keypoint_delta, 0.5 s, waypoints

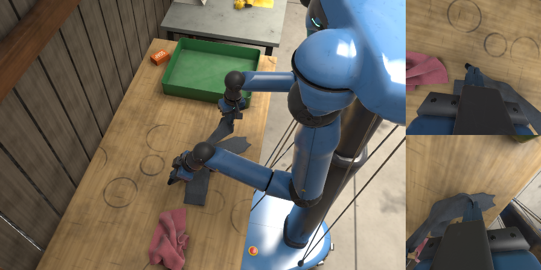R 104 1104 883, -3 100 0, 92 3 39, 3. L -107 1102 629, -48 86 15, 20 -5 98, 2. Base. Camera 1222, 0 81 59, 100 0 0

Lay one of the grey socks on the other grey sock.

R545570481498500495505500501 L563564470499500492503500500 B500500500
